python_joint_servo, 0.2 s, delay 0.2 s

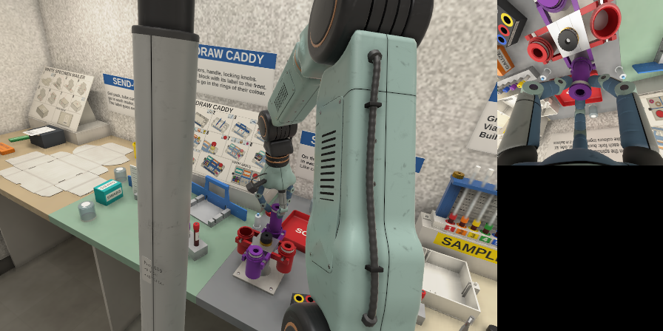R joints -34 18 112 -16 45 6, 391 226 1032, 11 -9 -99, 78 63 3, 29, tips 0 -22 146, 20 11 146, -20 12 146. Torso joints 311. Base. Camera -225 36 1474, 81 38 -44, 46 -88 8
arm.servo_j([-0.602, 0.308, 1.956, -0.271, 0.783, 0.110])
arm.gripper.move(0.029)
arm.move_thumb(0.000, -0.022, 0.146)
arm.move_index(0.020, 0.011, 0.146)
arm.move_middle(-0.020, 0.012, 0.146)
torso.move(0.311)
base.move(0.000, 0.000, 0.000)

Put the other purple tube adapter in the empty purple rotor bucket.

arm.servo_j([-0.599, 0.352, 1.978, -0.290, 0.719, 0.134])
arm.gripper.move(0.015)
arm.move_thumb(0.000, -0.013, 0.142)
arm.move_index(0.007, 0.005, 0.140)
arm.move_middle(-0.009, 0.005, 0.141)
